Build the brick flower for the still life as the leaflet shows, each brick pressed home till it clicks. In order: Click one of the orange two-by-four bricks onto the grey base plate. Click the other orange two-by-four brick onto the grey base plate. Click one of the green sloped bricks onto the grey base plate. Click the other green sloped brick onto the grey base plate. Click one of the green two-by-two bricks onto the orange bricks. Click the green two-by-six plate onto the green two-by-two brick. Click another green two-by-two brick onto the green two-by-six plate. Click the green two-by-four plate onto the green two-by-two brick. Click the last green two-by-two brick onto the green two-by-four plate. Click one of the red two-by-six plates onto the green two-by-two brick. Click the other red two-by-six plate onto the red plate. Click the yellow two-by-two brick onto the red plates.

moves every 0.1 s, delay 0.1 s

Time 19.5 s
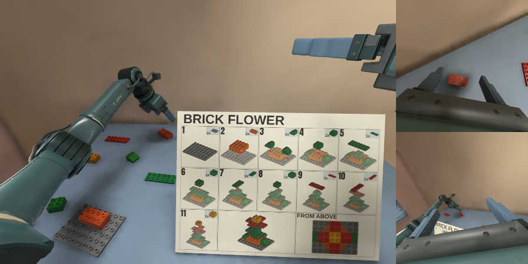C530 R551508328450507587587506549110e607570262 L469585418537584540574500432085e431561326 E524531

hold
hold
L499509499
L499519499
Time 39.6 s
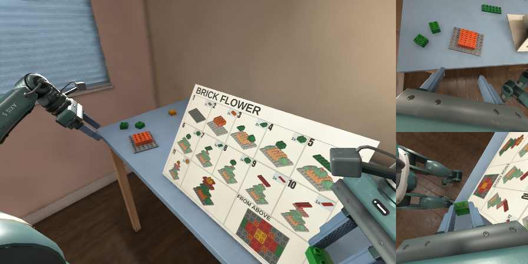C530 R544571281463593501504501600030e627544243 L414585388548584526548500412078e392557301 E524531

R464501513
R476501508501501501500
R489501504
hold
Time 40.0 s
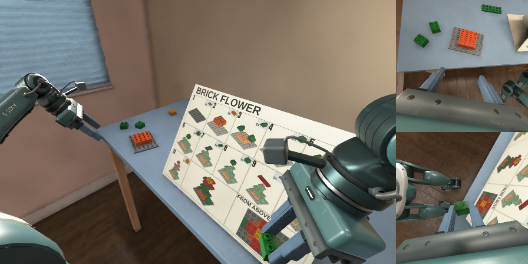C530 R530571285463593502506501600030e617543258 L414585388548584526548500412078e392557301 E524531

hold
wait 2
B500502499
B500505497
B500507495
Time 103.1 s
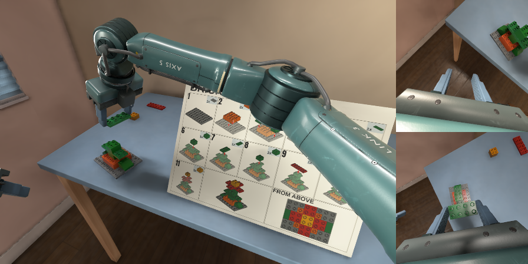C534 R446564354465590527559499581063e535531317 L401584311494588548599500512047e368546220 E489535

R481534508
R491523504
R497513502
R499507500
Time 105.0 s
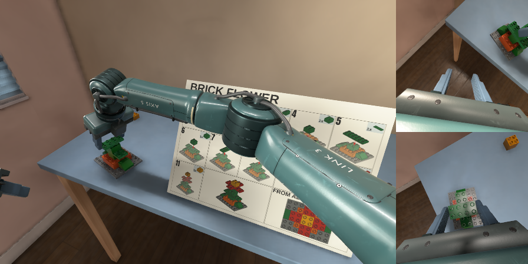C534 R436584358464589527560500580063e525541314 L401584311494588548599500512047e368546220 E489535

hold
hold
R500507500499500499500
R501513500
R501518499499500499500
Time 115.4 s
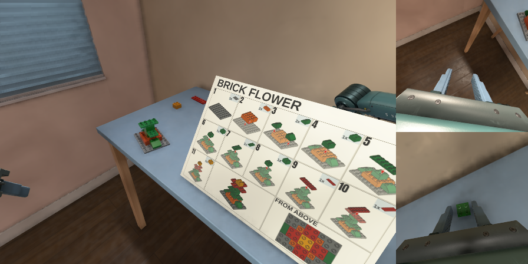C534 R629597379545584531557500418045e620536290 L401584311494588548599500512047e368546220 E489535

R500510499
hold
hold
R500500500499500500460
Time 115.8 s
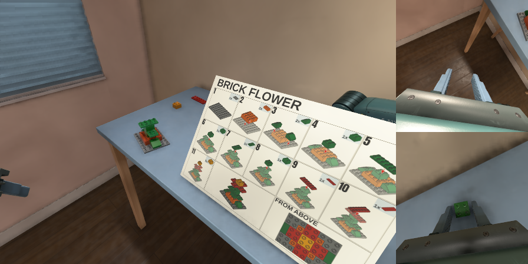C534 R629601379545584531557500418045e620536290 L401584311494588548599500512047e368546220 E489535

R500500500499500500460
R500500500500500500460
R500500500501500500466
hold
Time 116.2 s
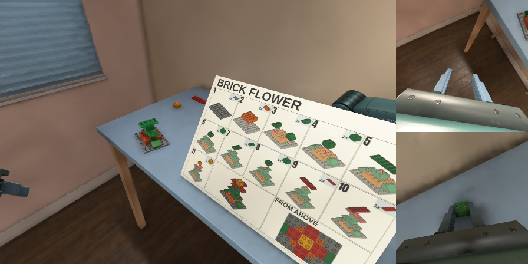C534 R629601379545584531557500418031e620536290 L401584311494588548599500512047e368546220 E489535

hold
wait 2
R500491500
R499480500
R493467498500499500500
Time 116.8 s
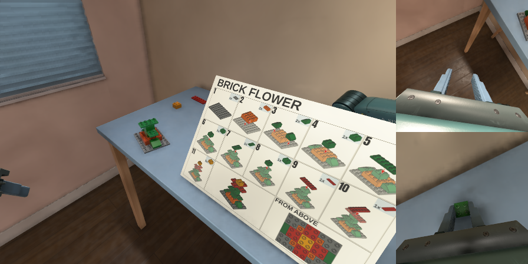C534 R629599379545584531557500418030e620535290 L401584311494588548599500512047e368546220 E489535

R486459495
R477456493500498500500
R471458490499497500500
R468459489499496500500
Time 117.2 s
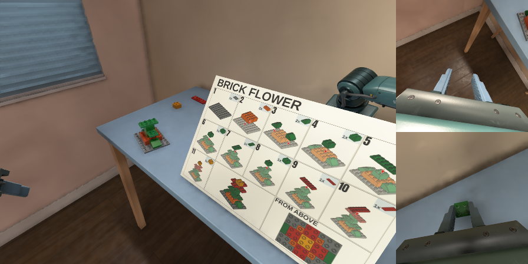C534 R622580376544584533560500420030e622531287 L401584311494588548599500512047e368546220 E489535

R466459489500496500500e498486499
R465460489500496500500e496484501
R465462490499495500500e495485502
R463464491499494500500e492485506
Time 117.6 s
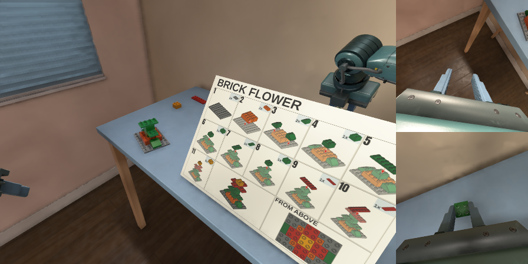C534 R609565372542584535564500423030e621526286 L401584311494588548599500512047e368546220 E489535

R460465492500493500500e490484507
R457467493500492500500
R456470494500492501500
R454473496500491501500
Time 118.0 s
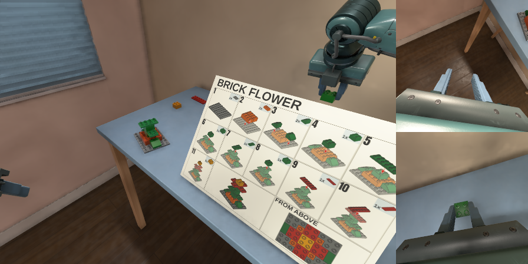C534 R591549368538584539572500431030e617519289 L401584311494588547599500512047e368546220 E489535

R452475496500489500500
R450477497500488500500
R449479498499488500500e477480512
R449482499499488500500e476481511
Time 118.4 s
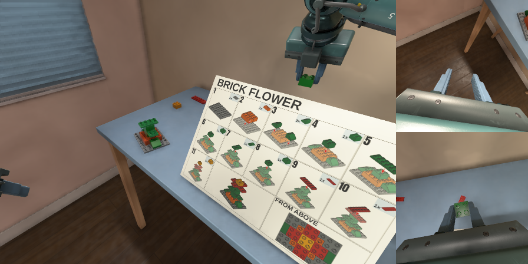C534 R570538366531584545582500443030e609512295 L401584311494588548599500512047e368546220 E489535

R448483499500487500500e474484512
R448483499500487500500e473486511
R448484499500487500500e471486511
R447485499500487501500e470487510
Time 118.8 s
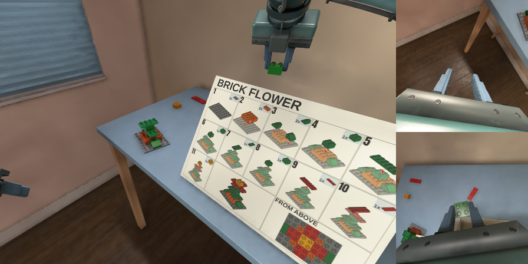C534 R548530365523584549591499460030e597505300 L401584311494588547599500512047e368546220 E489535

R447487500500487501500
R446489501500487500500
R445493501500488500500
R445499502501488500500
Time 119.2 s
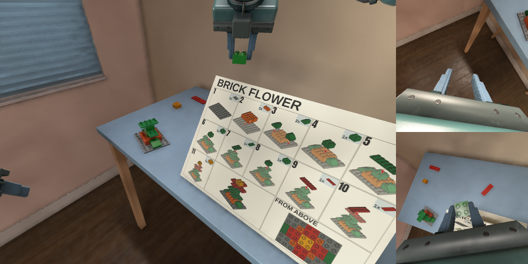C534 R524524365512584552598499478030e582500305 L401584311494588548599500512047e368546220 E489535

R446504504501488500500
R449513507500490500500
R451521509500491500500
R456528511500492500500
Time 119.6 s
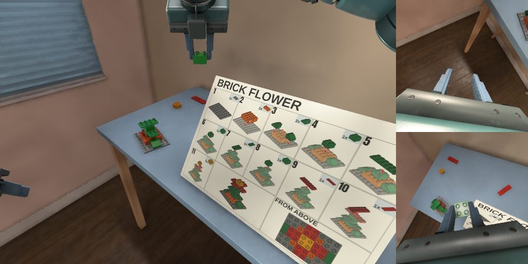C534 R501526366504584553600499495030e566500309 L401584311494588548599500512047e368546220 E489535

R460533513501492501500
R463536515501490501500
R464537516500488500500
R466538517500486500500
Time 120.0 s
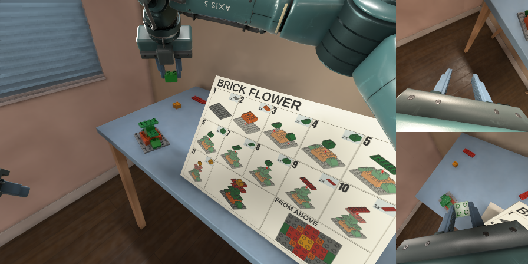C534 R483540372496584554600499508030e553507313 L401584311494588548599500512047e368546220 E489535

R468539518500484500500
R471539519501482500500
R473539519501481500500
R475538519500482500500
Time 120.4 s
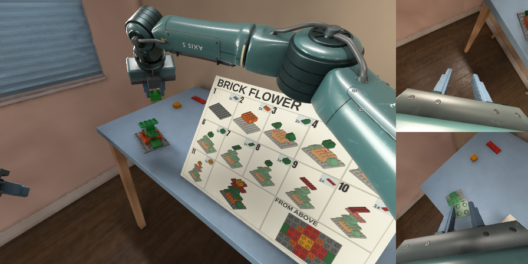C534 R468557379484585551595499531030e543518316 L401584311494588548599500512047e368546220 E489535

R476538518500483500500
R484531512501488500500
R493522506501494500500
R498513503
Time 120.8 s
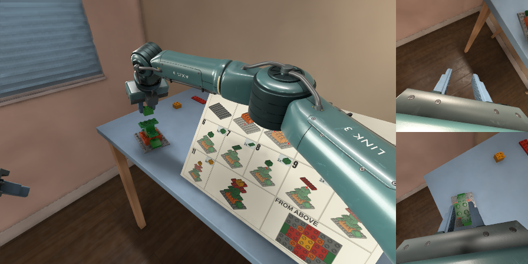C534 R458573386473585546585499553030e534530317 L401584311494588547599500512047e369546220 E489535

R500507501
R500503500
R501501500
hold
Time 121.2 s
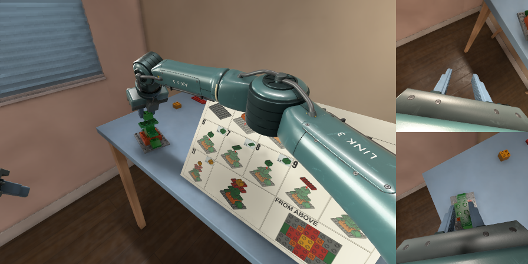C534 R458577387472584546584499554030e534532317 L401584311494588548599500512047e368546220 E489535

hold
R500500500
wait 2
R499505499499500501500
R499510498499500502500
R499509499499500502500
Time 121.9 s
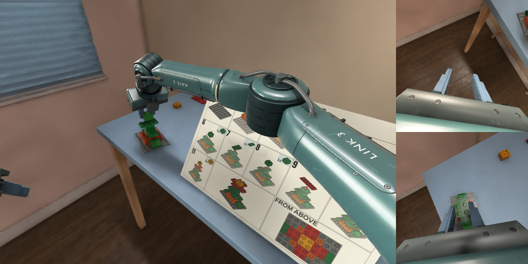C534 R458578386471585545584500554030e534533317 L401584311494588548599500512047e368546220 E489535

R500505500
R500503500
R500502500
hold
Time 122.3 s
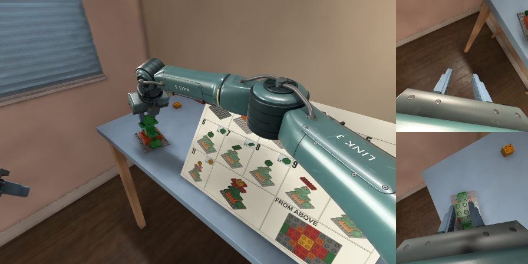C534 R458581386470584544584502554030e535535317 L401584311494588548599500512047e368546220 E489535

R500501500
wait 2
R500507500
R501514499499500499500
R501518499
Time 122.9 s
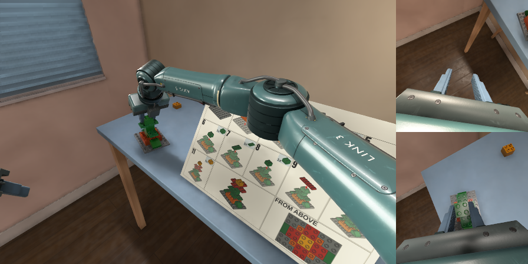C534 R457582387470584545584501554030e535535318 L401584311494588548599500512047e368546220 E489535

R501522499497500499500
R501524499
hold
hold
R501513499497500500500
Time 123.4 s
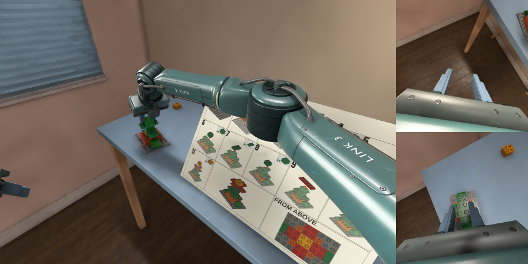C534 R457582387470584546584501554030e534536318 L401584311494588548599500512047e368546221 E489535

R500503500498500500500
R500501500
R500501499499500500516
hold
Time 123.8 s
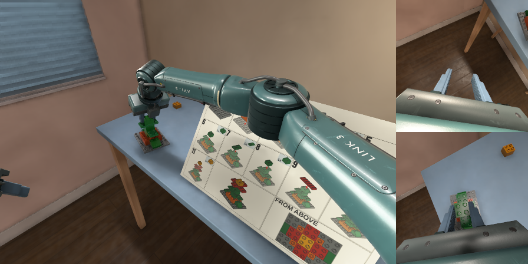C534 R458582386470584545584501554030e535535317 L401584311494588548599500512047e368546220 E489535

hold
hold
hold
hold
R499491500 L494498503500499500506
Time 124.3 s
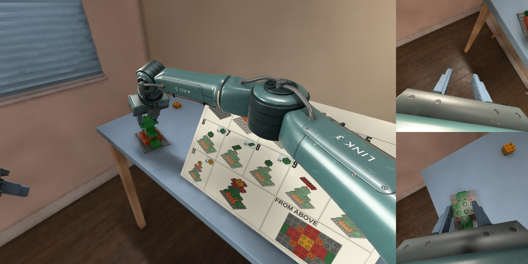C534 R458582386470584544584502554046e535535317 L401584311494588548599500512047e368546220 E489535

R500481501 L486495508500497500500
R500467500 L476490514500495500500
R501458499 L468487518500494500500
R503451495 L462484521500493500500
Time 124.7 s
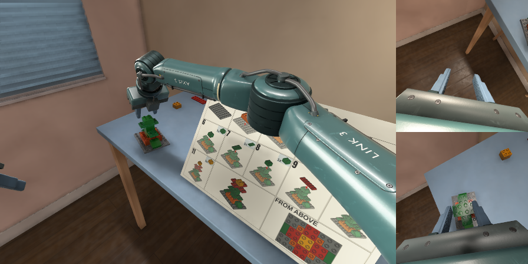C534 R458574386470584544584502554046e534531317 L396581314492588547599500516053e368546221 E489535

R508452491500499500500 L461484522499492500500
R513454486500497500500 L461483522500492500500
R517457479501496500500 L460483522500492500500
R521463473501496501500e539475500 L461484522500492500500
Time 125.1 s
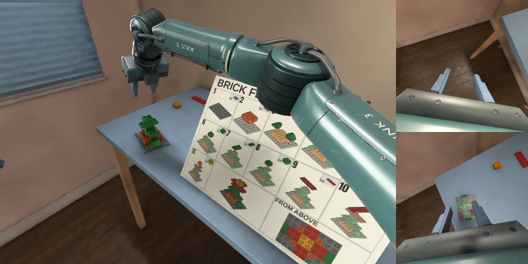C534 R461553382469584544583501556046e539521316 L379575324488588545596500527053e369548229 E489535

R525470469500495501500 L465486520500492501500
R528476466500494500500 L473489515500494501500
R529480463500494500500 L483492510500496501500
R530483462500494500500 L491496505
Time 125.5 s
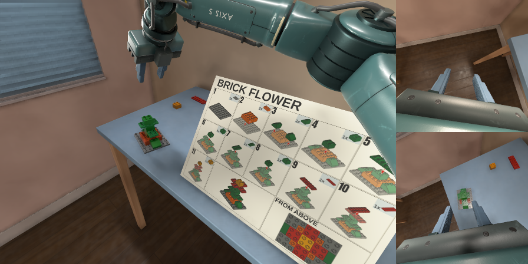C534 R471539369465583543578501562046e557512315 L364569332483589543593500537053e371548239 E489535

R530485462500493501500
R530485462500493501500
R530486461500493500500
R530485461501494500500
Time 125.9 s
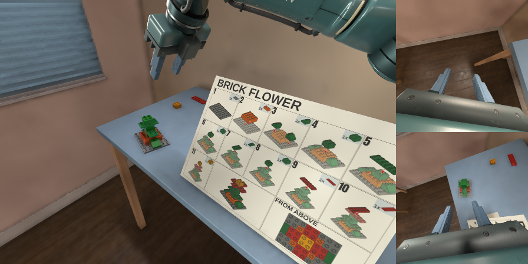C534 R485531352460582541572501570046e576509312 L361568333482589543592500539053e371548240 E489535

R531486461500494501500
R530490462500494501500
R528495465500494500500
R518505477500496500500e522505489
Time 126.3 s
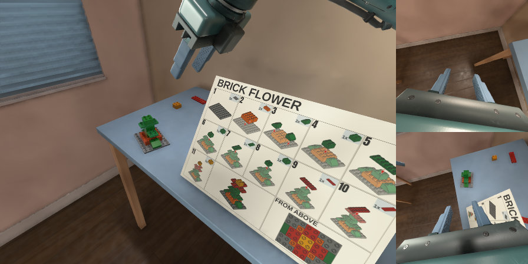C534 R498525336455581538565500576046e592509306 L361568333482588543592500539053e371548240 E489535

R508513490499498500500e512505494
R502511497
hold
hold
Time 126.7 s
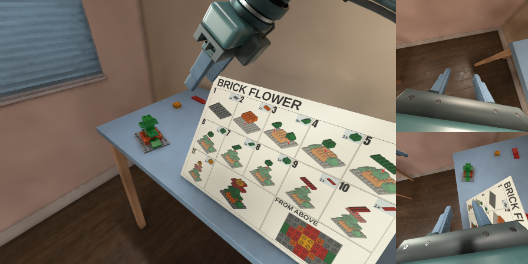C534 R504528329454581536562500578046e598511303 L361567333482588543592500539053e371548240 E489535

hold
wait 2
B500501499
B500502496
B500505491
